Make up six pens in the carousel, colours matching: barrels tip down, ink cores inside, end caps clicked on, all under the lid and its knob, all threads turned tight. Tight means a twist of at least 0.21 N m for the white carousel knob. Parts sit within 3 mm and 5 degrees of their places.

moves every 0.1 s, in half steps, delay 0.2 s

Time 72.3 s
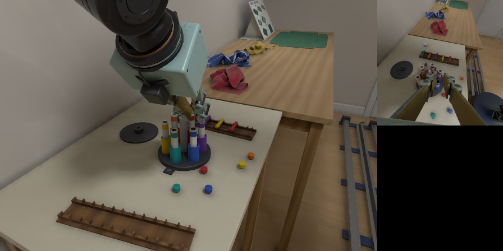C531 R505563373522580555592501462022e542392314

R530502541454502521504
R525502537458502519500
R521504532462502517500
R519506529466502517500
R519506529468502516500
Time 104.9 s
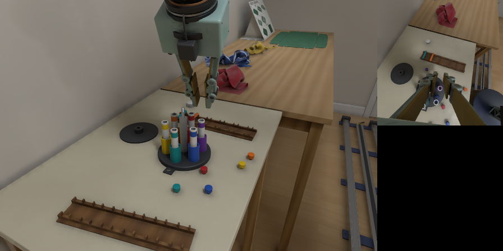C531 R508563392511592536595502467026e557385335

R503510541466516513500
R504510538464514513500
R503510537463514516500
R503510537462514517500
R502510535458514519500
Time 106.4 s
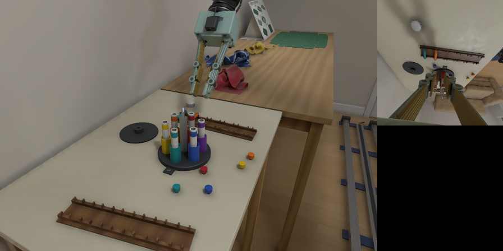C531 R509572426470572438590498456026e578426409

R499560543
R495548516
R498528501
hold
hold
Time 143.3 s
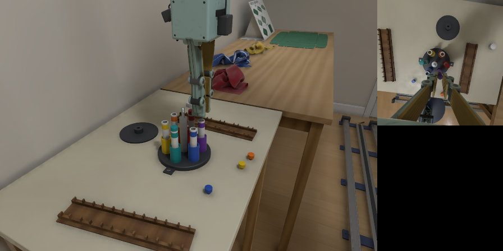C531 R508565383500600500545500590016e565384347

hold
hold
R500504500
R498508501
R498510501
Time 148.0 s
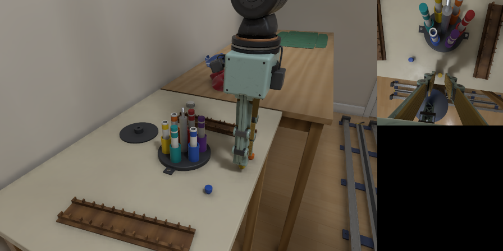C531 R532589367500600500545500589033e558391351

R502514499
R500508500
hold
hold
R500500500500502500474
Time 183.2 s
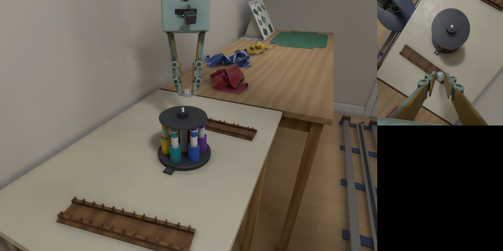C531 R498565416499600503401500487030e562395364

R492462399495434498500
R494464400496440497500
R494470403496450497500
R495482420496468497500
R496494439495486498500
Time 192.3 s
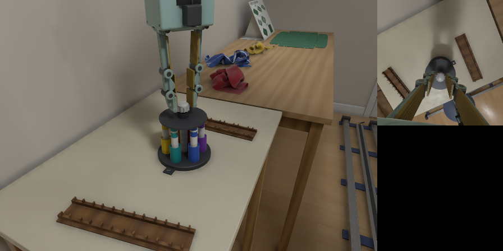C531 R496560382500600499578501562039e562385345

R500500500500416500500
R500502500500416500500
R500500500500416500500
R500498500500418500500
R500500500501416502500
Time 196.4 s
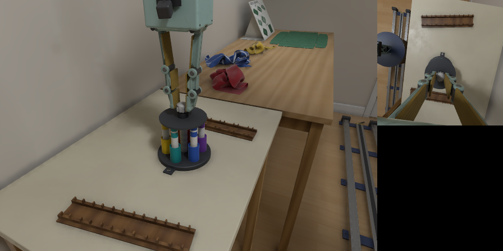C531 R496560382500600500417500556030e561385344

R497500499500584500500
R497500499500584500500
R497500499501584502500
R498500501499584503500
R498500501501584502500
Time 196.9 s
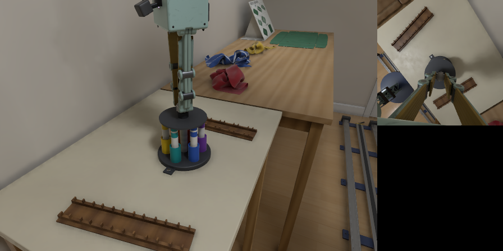C531 R496560382501600500480500598029e561385344

R498500501500584500500
R498500501500584500500
R498502501500584500500
R498502501500584500500
R498502501501584502500
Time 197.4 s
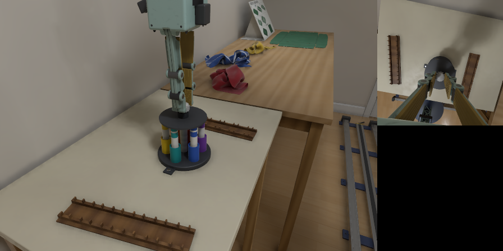C531 R496560382500600500554500584029e561385344

R498502501501584502500
R498500501500584500500
R498500501498584501500
R498502501500584500500
R498502501503584501500
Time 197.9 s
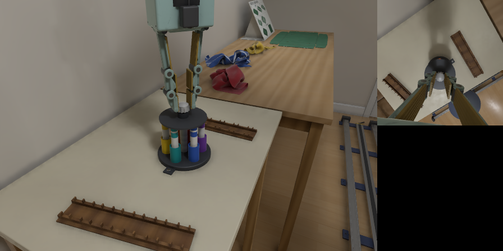C531 R496560382500600500597500524029e562385345

R498502501500584500500
R498500501499584503500
R498502501498584501500
R498500501503584501500
R498500501502584499500
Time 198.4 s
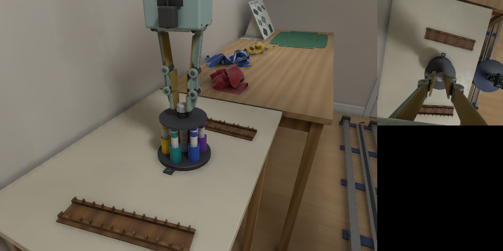C531 R496560382500600499586500449029e561385345

R500500500501584502500
R500502500499584503500
R500502500501584502500
R498502501500586500500
R500502500499584498500
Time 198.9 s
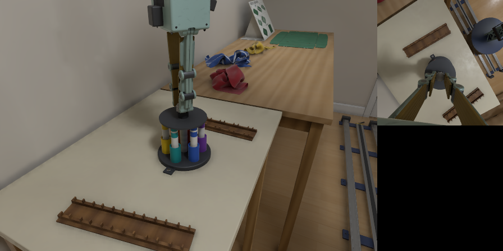C531 R496560382499600500527500404029e562385344

R500502500500562500500
R500502500500530500500
hold
hold
R500500500500500500500
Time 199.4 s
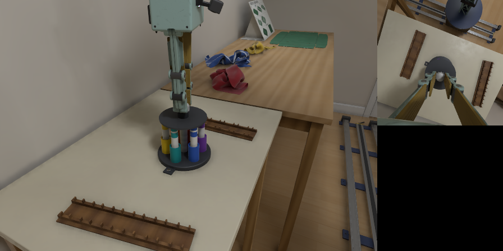C531 R496560382500600500475500403029e561385344

hold
hold
hold
R500500500500500500510
hold
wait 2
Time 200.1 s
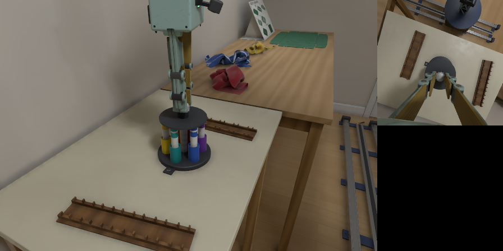C531 R496560382500600500475500403037e561385344

R500500500500496500500
R500500500500470500500
R500500500500438500500
R500500500500420500500
R500500500500416500500
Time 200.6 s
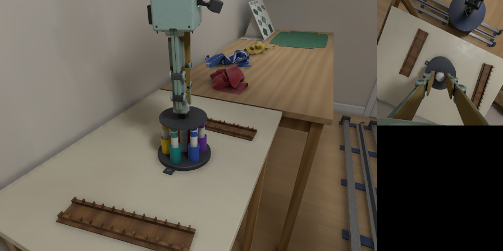C531 R496560382500600500496500400039e561385344

R500500500500416500500
R500500500500416500500
R500500500500416500500
R500500500500416500500
R500500500500416500500
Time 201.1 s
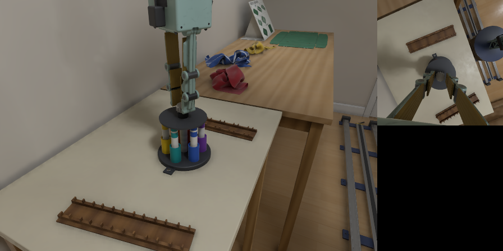C531 R496560382500600500567500426039e561385344

R500500500500416500500
R500502500500416500500
R500500500500418500500
R500500500500418500500
R500500500500416500500
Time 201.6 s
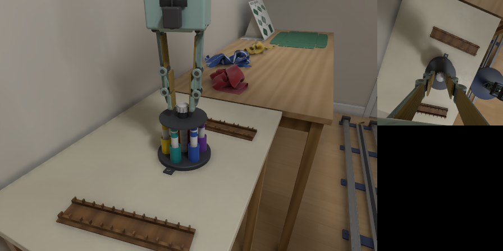C531 R496561382500600500600500493040e561385344

R500500500500416500500
R500500500499416498500
R500500500499416498500
R500502500500416500500
R500500500500416500500
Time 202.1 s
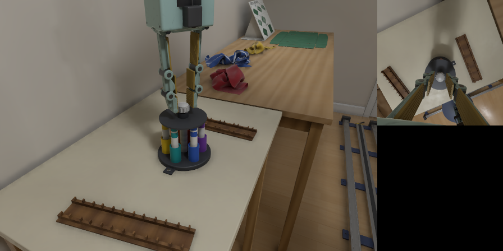C531 R496560382500600500577500564040e561385344

R500498500500416500500
R500500500500416500500
R500500500500416500500
R500500500500416500500
R500500500500416500500
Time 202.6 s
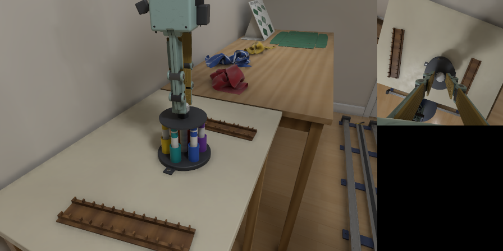C531 R496560382500600500511500599039e561385344

R500500500500416500500
R500500500500416500500
R500500500500416500500
R500500500500416500500
R500500500500418500500
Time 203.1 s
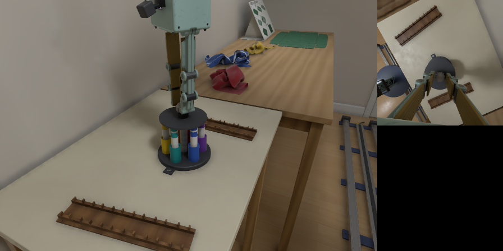C531 R496560382500600500438500579039e561385344

R500500500500418500500
R500500500500416500500
R500500500500416500500
R500500500500416500500
R500500500500416500500
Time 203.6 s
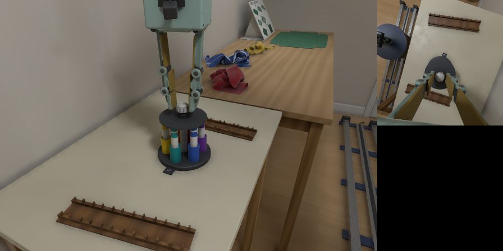C531 R496560382500600500401500514039e561385344

R500500500500416500500
R500500500500416500500
R500500500500416500500
R500500500500428500500
R500500500500460500500
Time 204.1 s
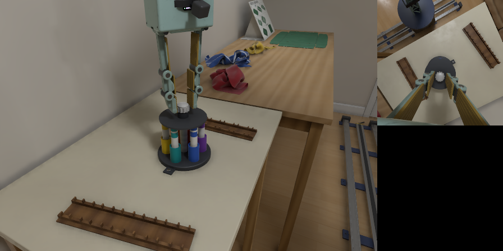C531 R496560382500600500419500442039e561385344

hold
hold
R500502500500502500478
hold
R500500500
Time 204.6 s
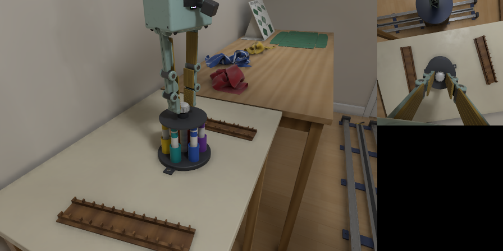C531 R496560382500600500430500428040e561385344

hold
hold
hold
R500498500500512500500
R500498500500544500500
R500498500500572500500
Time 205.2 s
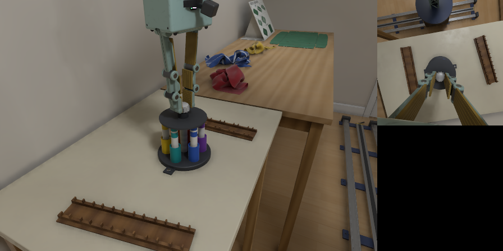C531 R496561382500600500430500429029e561385344

R500498500500582500500
R500498500500584500500
R500498500500584500500
R499498498500584500500
R499498498500584500500
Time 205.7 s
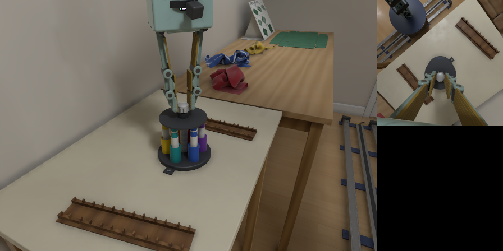C531 R496561382500600500401500487029e561385344

R499498498500584500500
R500498500498584501500
R498498501500584500500
R497500499500584500500
R497500499500584500500
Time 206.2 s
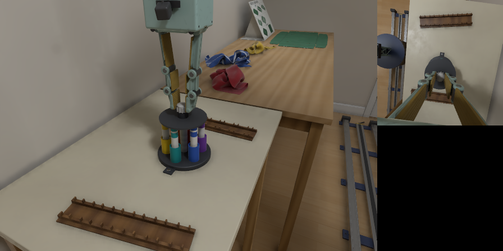C531 R496561382500600500419501559029e561385345

R497500499499584503500
R497500499501584502500
R497500499500584500500
R498500501500584500500
R498500501501584502500
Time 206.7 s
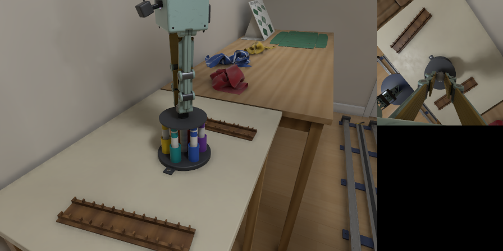C531 R496561382500600500483500599029e561385345

R497500499501584502500
R498500501500584500500
R498500501500584500500
R498500501500584500500
R498500501501584502500
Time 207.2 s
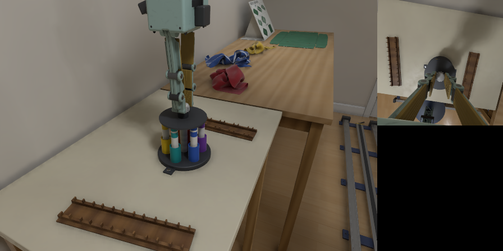C531 R496561382500600500556500583029e561385345

R498500501501584502500
R498500501500584500500
R498500501500584500500
R498500501500584500500
R498500501501584502500
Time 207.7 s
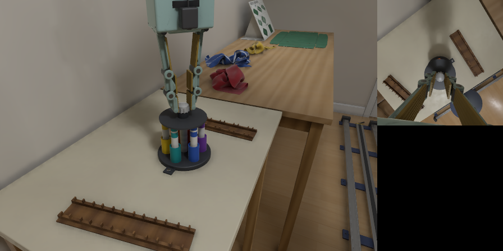C531 R496561382500600500598500520029e561385345

R498500501500584500500
R498500501500584500500
R498500501501584502500
R498500501501584502500
R498500501501584502500
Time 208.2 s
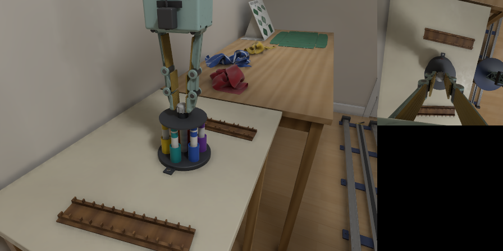C531 R496561382500600500585500447029e561385344

R500500500500584500500
R500500500500584500500
R500500500500584500500
R500500500500584500500
R500500500500582500500
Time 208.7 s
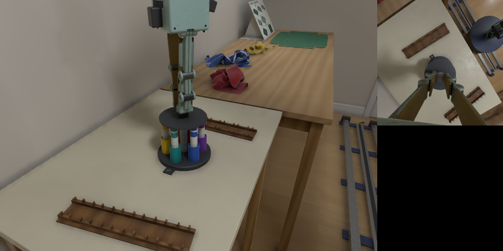C531 R496561382500600500524500403029e561385345

R500500500500556500500
R500500500500524500500
hold
hold
R500500500500498500510
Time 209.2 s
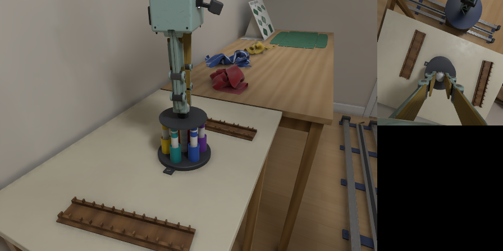C531 R496561382500600500476500403029e561385345

hold
hold
hold
R500500500500498500500
R500500500500474500500
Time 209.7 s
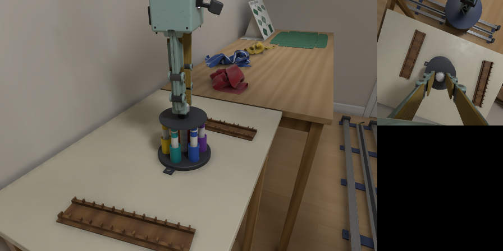C531 R496561382500600500476500403039e561385345

R500500500500440500500
R500500500500420500500
R500500500500416500500
R500500500500416500500
R500500500500416500500
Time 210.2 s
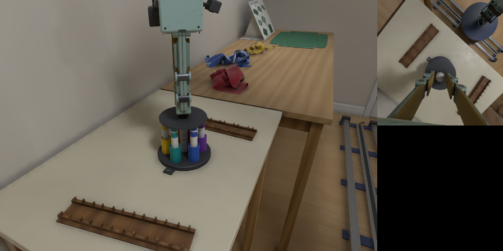C531 R496561382500600500527500404039e561385345

R500500500500416500500
R500500500500416500500
R500500500500416500500
R500500500500416500500
R500500500500416500500
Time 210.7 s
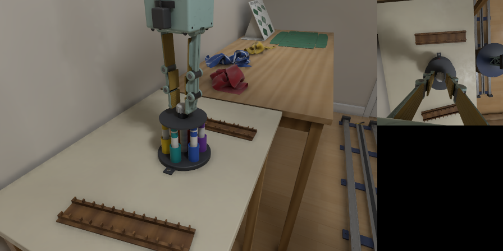C531 R496561382500600500586500449039e561385345

R500500500500416500500
R500500500500416500500
R500500500500416500500
R500500500500416500500
R500500500500416500500
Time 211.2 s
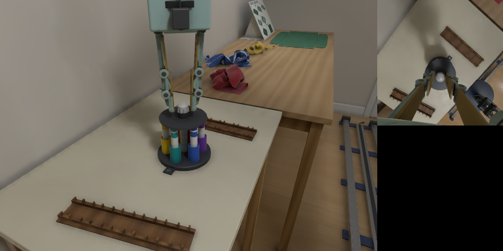C531 R496561382500600500597500523039e561385344

R500500500500416500500
R500500500500416500500
R500500500500416500500
R500500500500416500500
R500500500500416500500
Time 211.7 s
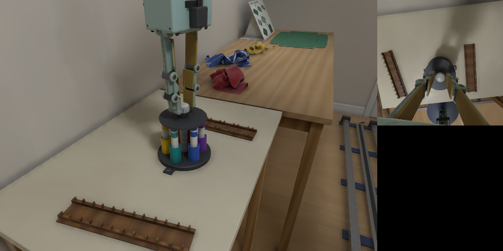C531 R496561382500600500553500585039e561385345

R500500500500416500500
R500500500500416500500
R500500500500416500500
R500500500500416500500
R500500500500416500500
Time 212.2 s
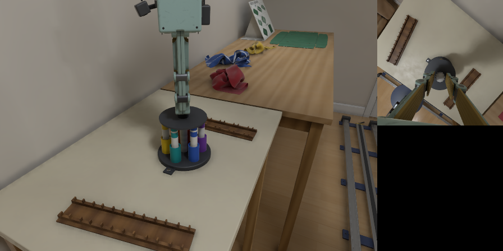C531 R496561382500600500480500598039e561385345

R500500500500416500500
R500500500500416500500
R500500500500416500500
R500500500500416500500
R500500500500416500500
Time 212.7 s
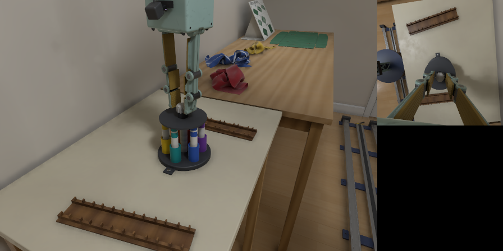C531 R496561382500600500417500556039e561386345

R500500500500416500500
R500500500500418500500
R500500500500416500500
R500500500500416500500
R500500500500416500500
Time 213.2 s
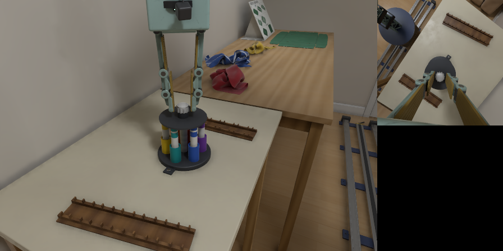C531 R496561382500600500401500483039e561386345

R500500500500416500500
R500500500500430500500
R500500500500460500500
hold
hold
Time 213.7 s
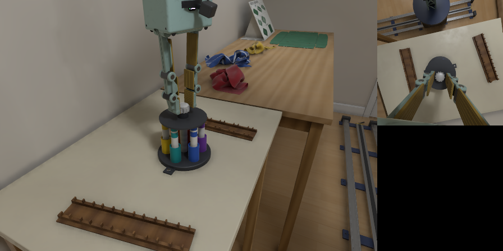C531 R496561382500600500431500428039e561386344

R500500500500502500478
hold
hold
hold
hold
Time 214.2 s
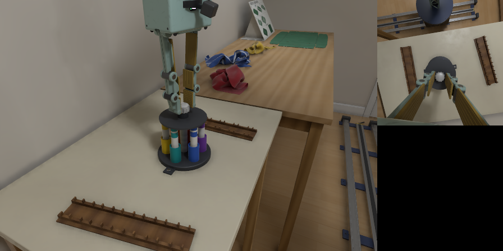C531 R496561382501600500431500428030e561386344

hold
R500500500500512500500
R500500500500544500500
R500500500500572500500
R500500500500584500500
R500500500500584500500
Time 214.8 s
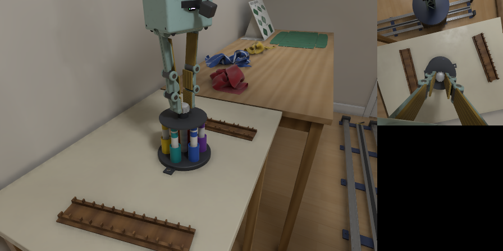C531 R496561382501600500418501443029e561386345

R499500498501584502500
R499500498501584502500
R499500498500584500500
R498500501498584501500
R498500501498584501500
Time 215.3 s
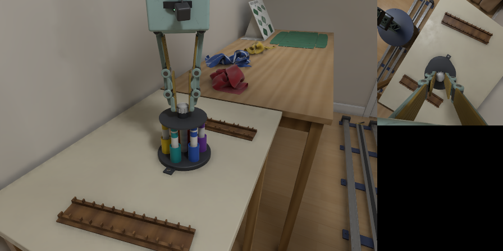C531 R496561382500600501401500517029e561385344

R498500501500584500500
R497500499500584500500
R497500499500584500500
R497500499500584500500
R497500499500584500500
